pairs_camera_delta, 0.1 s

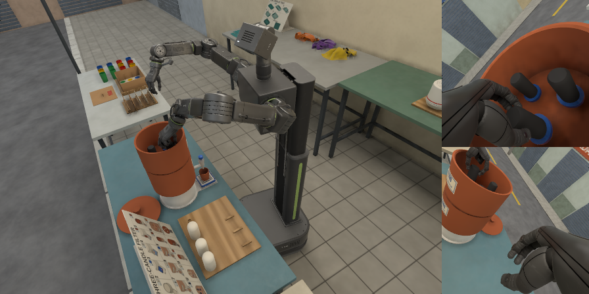R -344 -306 1414, 11 74 66, -49 62 -61, 22, tips 13 22 105, 20 57 105, 5 56 105, -8 34 56, -18 33 50. L -232 -10 1187, 11 74 67, 95 -27 14, 29, tips 13 -19 104, 20 -60 105, 5 -61 105, -9 -36 47, -18 -35 43. Base. Camera 1858, -11 -74 -66

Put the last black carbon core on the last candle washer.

R: position x=+0 y=+0 z=+0 rotation rx=+0.1 ry=+0.0 rz=+0.0 grip=+1 thumb thumb_x=+0 thumb_y=-1 thumb_z=-1 index index_x=+0 index_y=+0 index_z=+0 ring ring_x=+0 ring_y=+0 ring_z=+0 little little_x=+0 little_y=+0 little_z=-1 | L: position x=+1 y=+7 z=+5 grip=-15 thumb thumb_x=+1 thumb_y=-16 thumb_z=-4 index index_x=-1 index_y=+9 index_z=-2 middle middle_x=+0 middle_y=+9 middle_z=-3 ring ring_x=+0 ring_y=+0 ring_z=+0 little little_x=+0 little_y=+0 little_z=+0 | base forward=+0 left=+0 turn_left=+0.0
